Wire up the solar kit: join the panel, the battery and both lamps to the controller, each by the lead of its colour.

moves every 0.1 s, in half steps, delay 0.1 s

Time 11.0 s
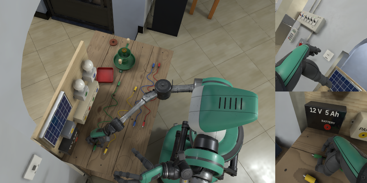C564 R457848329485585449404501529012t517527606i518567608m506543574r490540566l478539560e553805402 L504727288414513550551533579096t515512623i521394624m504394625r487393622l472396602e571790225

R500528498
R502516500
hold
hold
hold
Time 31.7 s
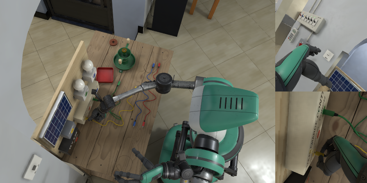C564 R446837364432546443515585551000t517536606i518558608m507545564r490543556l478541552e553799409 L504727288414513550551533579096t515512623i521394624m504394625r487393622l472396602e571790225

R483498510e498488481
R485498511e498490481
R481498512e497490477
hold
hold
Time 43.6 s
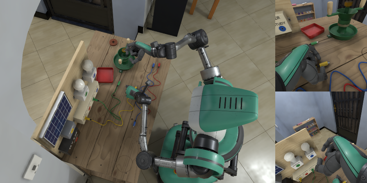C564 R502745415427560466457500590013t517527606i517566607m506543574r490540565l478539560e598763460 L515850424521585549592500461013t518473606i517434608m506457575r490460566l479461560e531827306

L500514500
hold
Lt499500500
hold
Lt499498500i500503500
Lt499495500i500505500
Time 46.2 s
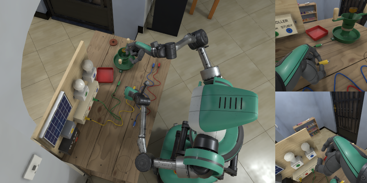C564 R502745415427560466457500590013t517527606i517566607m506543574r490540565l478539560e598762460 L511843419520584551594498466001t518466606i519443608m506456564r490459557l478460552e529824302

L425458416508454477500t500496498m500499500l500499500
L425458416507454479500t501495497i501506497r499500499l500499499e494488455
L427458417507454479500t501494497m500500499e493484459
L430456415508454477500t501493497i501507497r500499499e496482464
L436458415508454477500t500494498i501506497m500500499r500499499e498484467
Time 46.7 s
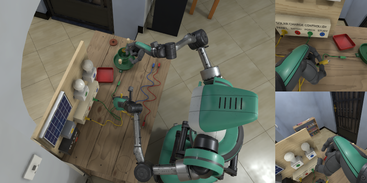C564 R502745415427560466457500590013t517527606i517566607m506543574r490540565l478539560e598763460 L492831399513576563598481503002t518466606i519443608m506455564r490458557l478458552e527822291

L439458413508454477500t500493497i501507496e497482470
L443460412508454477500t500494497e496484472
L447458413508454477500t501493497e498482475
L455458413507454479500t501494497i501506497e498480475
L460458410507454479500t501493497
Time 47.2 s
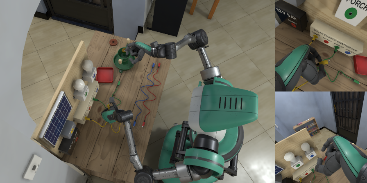C564 R502745415428560466457500590013t517527606i517566607m506543574r490540565l478539560e598763460 L476820377500570571583460539002t517466606i519444608m506455563r490457556l478458551e527817283

L464460409508454477500t501494497
L467458408508454477500t501493497i501507496
L471458407507454479500e497472477
L473458407507456479500e499454463
L473456407508456477500t501494497e501438455
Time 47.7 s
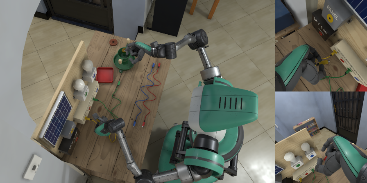C564 R502745415427560466457500590013t517527606i517566607m506543574r490540565l478539560e598763460 L466810353483567573551443564002t518466606i518444608m506455563r490457556l478458551e526812277

L470458411507456479500t501496498i501504498e504432460
L454474433506464483500t501497498m500500501e499448487
L439490463505474487500t500497499r500501501l501500501
L440506492
L453508505t500496498i501505497
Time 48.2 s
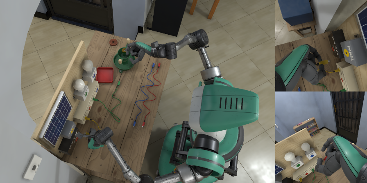C564 R502745415427560466457500590013t517527606i517566607m506543574r490540565l478539560e598762460 L455802334470566569517433572002t518466606i519443608m506455563r490457556l478458551e526798271

L476506507498500501500t501495497i501506497
Lt501494497m500500499r500499499l500500499
Lt500497499i500504498
Lm500500501
Lr500500501l500500501
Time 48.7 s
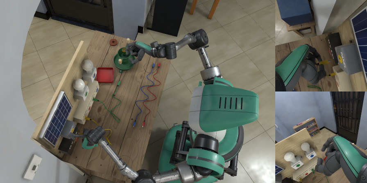C564 R502745415427560466457500590013t517527606i517566607m506543574r490540565l478539560e598762460 L449803335470567568515433573002t518466606i519443608m506455563r490457556l478458551e525797276

L498498501r500501501
L489498503501500502500l501501501
L480496507501500504500
L473496508501500504500
L475496508
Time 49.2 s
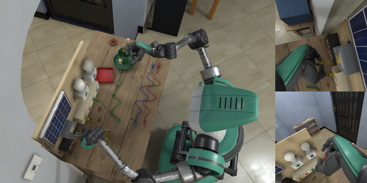C564 R502745415427560466457500590013t517527606i517566607m506543574r490540565l478539560e598762460 L446803335469566568516433572002t517466606i518443608m506455564r490458557l479459552e524797277

L480498507
L484500506
L485500503
L487498503
L493498502
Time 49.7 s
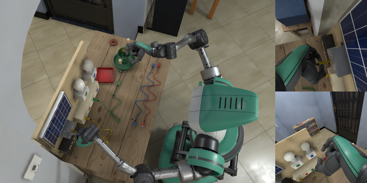C564 R502745415427560466457500590013t517527606i517566607m506543574r490540565l478539560e598762460 L441803337468566568517433572002t517466606i518443608m506455564r490458557l479459552e523794282

L498500501
Lt502496498
Lt502495498i501505497r500499499l500499499
Li501506497m500500499
Lt501494497i501507496
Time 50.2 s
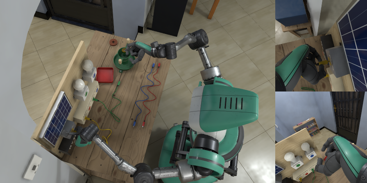C564 R502745415427560466457500590013t517527606i517566607m506543574r490540565l478539560e598762460 L440802337468566568517433572002t517466606i518443608m506455564r490458557l479459552e523794283

Lt501493497
Li501508496m500500499
Lt502491496i502510495
L498500501501502502500t503482490i504517489m500500501r500500501l500500501
L498498501501504504500t505473481i506524480
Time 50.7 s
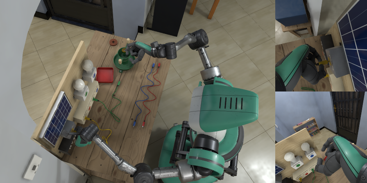C564 R502745415427560466457500590013t517527606i517566607m506543574r490540565l478539560e598762460 L440802337468566568517433572001t517466606i519444608m506455563r490457557l478458551e523794283

L495498503501504504500t505472480i507525478m500500501r499500500l501500500
L493498504t505472480i507527478m500500499l500500499
L491500504r500500499
L488500505i507527477r500500499
L486500505
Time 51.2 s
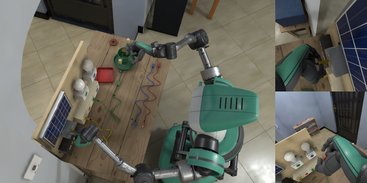C564 R502745415427560466457500590013t517527606i517566607m506543574r490540565l478539560e598762460 L439802338468564569520433571000t517464606i518443608m506455563r490457557l478458551e523794282

L486500507
L484500506
L486500505
L486498505
hold
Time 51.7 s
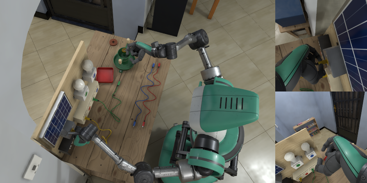C564 R502745415427560466457500590013t517527606i517566607m506543574r490540565l478539560e598762460 L438802338468565569520433572000t517463606i518442608m506455563r490457556l478458551e523793284

hold
L493498502
L498498500t505477483i506526480m500500499r500499499l500500499
L502498499t504481487i505523484m500499499r500499498l500499499
L505498497t503484490i504519488m500499498l500499499
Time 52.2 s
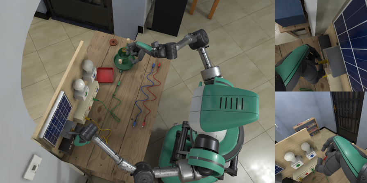C564 R502745415427560466457500590013t517527606i517566607m506543574r490540565l478539560e598762460 L438802338468564569520433572000t516463605i518442608m506455563r490457556l478458551e523794284

L507496498t503488493i503515491r500499498l500499499
L506496499t502493496i502511495
L506496499t501495497i501508496r499500500l501500500
Lt500496498i501507497m500500501r500500501l501501501
Lt499496498i501506497
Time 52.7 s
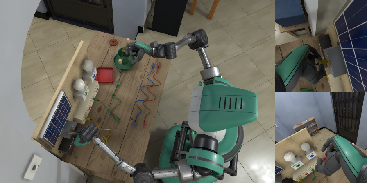C564 R501745415428560466457500590013t517527606i517566607m506543574r490540565l478539560e598762460 L439802338468564569520433571001t518465606i518443609m506454561r490456554l477457549e523794283

Lt499496498i501505497m500501502r500501501
Lt499497498m500501502r500501502l501501501
R502500499 Li500504498
R504516493502496499500 Lt500499499i500501499m500499500r500499500
R505536487503490497500 Lt501500500i500499500m500499499r500499499l500499499
R508564477505480495500 L502498500t500501500i500499500
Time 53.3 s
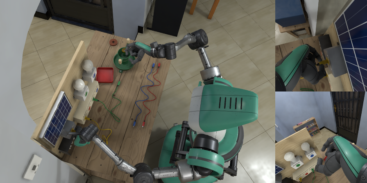C564 R501746414428560465456499590013t517527606i517566607m506543574r490540565l478539560e598763461 L439802338468564570520433571002t518466607i518442609m506455563r490457557l478459551e523794283

R509588469508472494500 L500498498t500502500i500499500m500500499r500500499
R509608463511468490500 L509490490t500503500i500498499
R512616460513466489500 L520480478t499505500i499494499m500501501r500501501l500501501
R519616455513466489500 L533468465t499506501i499492499m500502506r500502504l500501503e507494461
R526614453513466491500 L545456459500502500500t499503500i499495500m500502508l501502506
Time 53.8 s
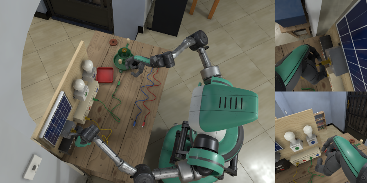C564 R504770406442568455436497577013t517527606i517566607m506543574r490540565l478539560e601773466 L441800336468564569520433571008t518469607i518439608m506455562r490457556l478458550e524794280

R534612451511466490500e521532513 L564442464499506506500i500498500m500502508r500502506l501501504
R541610450511466490500 L578436476495510511500m500500506r500500504l501502504e518492441
R549606450511468490500 L573438487489516522500r500500504l501502503e523482440
R553602449511470490500 L559442494484522531500m500499502r500500502e523482446
R558600448510470492500 L548448497483526537500r500500502l500500502
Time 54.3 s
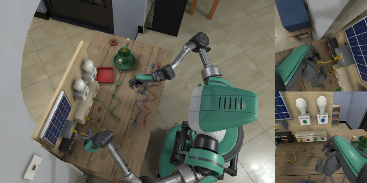C564 R514800393463577448416496554013t517527606i517566607m506543574r490540565l478539560e605782470 L456786328466564569531438572012t517472607i517433608m506457573r490459563l479461557e528792266

R560600449510470492500 L542454498481526537500m500500501r500500502
R558596448508472492500 L539452499483526537500
R540568462506480493500 L539456501483526535500r500501501
R518532484 L525470500488518524500
L511486498
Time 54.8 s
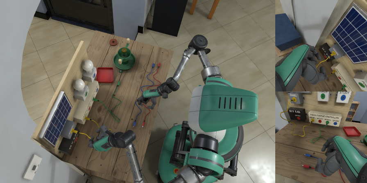C564 R529824380481583447405499532013t517527606i517566607m506543574r490540565l478539560e606789471 L467774328461563567563465569013t517472607i517433608m506457574r490459566l478461559e533791256

R500500502500500498500 L500498500500502502500
hold
L500500500
hold
hold
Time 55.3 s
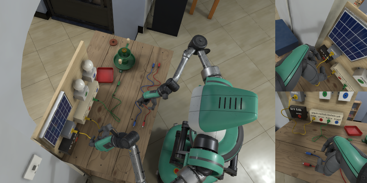C564 R529825380482583448405500532013t517527606i517566607m506543574r490540565l478539560e606789471 L468773328460563567567470568013t517472607i517433608m506457574r490460566l479461559e534791255

hold
L500498500
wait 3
R498510489500498500500
R497522479502496500500
R496538466502492499500
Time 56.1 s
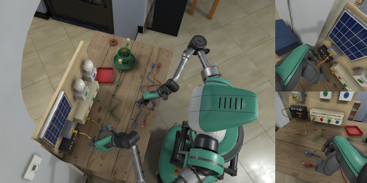C564 R529826379483583448405499531013t517527606i517566607m506543574r490540565l478539560e605789471 L469772328460563567567470568013t517472607i517433608m506457574r490460566l479461559e534791255

R495550460502492499500e456510485
R501560463502492499500
R506562475
R509552488502498500500
R509536496
